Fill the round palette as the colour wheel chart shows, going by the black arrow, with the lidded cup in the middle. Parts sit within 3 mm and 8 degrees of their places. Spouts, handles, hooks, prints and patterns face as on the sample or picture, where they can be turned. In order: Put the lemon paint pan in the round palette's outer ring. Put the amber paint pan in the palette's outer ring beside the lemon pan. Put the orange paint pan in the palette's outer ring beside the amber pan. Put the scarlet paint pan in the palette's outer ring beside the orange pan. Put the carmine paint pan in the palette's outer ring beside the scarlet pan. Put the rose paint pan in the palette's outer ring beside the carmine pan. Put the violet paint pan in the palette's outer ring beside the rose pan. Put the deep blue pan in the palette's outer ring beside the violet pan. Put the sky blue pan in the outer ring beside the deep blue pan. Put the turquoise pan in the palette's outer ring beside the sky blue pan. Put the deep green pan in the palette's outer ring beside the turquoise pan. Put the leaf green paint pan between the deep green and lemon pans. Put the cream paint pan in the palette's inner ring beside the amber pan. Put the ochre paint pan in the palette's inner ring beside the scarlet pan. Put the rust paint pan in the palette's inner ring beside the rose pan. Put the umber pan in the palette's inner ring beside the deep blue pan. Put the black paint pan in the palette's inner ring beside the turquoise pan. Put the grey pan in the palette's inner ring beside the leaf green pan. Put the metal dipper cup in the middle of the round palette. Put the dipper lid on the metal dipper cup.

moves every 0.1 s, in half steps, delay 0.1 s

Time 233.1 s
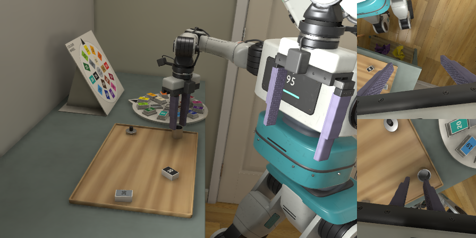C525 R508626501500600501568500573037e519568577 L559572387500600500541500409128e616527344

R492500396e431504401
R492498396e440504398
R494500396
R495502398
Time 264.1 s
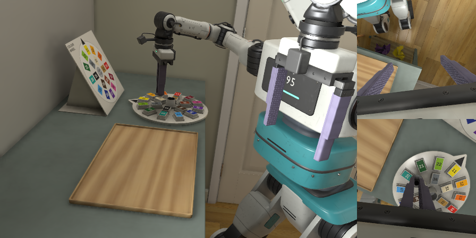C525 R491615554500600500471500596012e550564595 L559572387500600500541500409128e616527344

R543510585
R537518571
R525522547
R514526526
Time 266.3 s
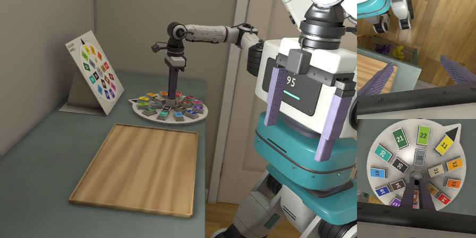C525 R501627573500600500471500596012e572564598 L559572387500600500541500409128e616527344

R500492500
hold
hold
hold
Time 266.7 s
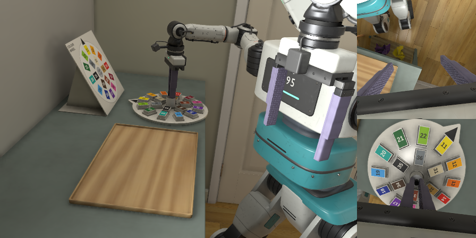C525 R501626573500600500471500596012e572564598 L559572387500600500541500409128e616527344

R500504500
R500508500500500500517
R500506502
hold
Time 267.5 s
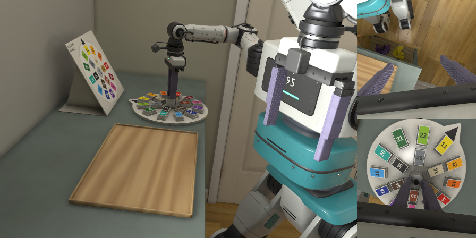C525 R501626574500600500471500596029e572563598 L559572387500600500541500409128e616527344

R502416502
R507402509e496474499
R520410523e516452496
R530428538e535444493
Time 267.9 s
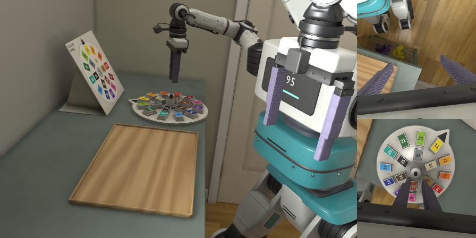C525 R502607575500600500471500596029e571561598 L559572387500600500541500409128e616527344

R531460542e547452491
R526488537e541462490
R515500522e527480494
R505500507
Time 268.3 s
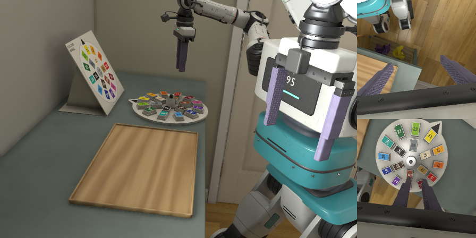C525 R508599583500600500471500596029e579550596 L559572387500600500541500409128e616527344

hold
R500500500500500500500
R500500500
hold
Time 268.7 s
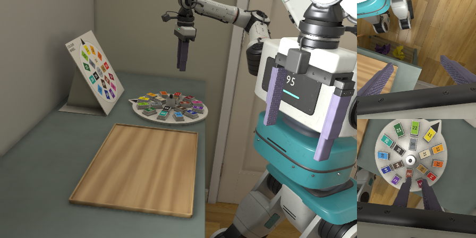C525 R509599584500600500471500596029e581550596 L559572387500600500541500409128e616527344

hold
hold
hold
hold
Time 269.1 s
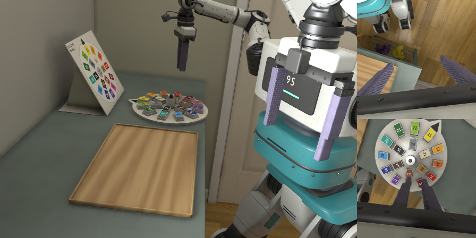C525 R509599584500600500471500596029e581550596 L559572387500600500541500409128e616527344

done
